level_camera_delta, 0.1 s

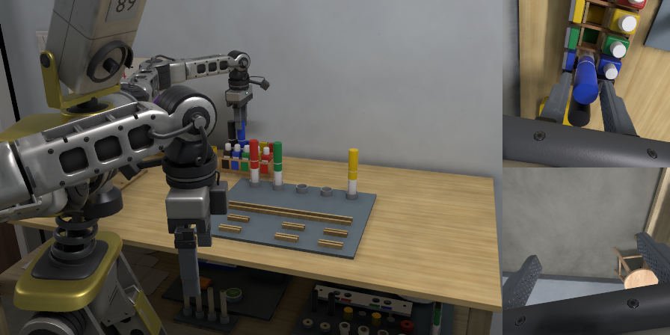R -86 397 629, 0 100 0, 6 0 100, 110. L -53 550 1697, 0 100 1, -37 1 -93, 34. Base. Camera 1524, -1 38 92, 100 4 0

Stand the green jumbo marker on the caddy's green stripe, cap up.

L504473493500500500500 B500500500
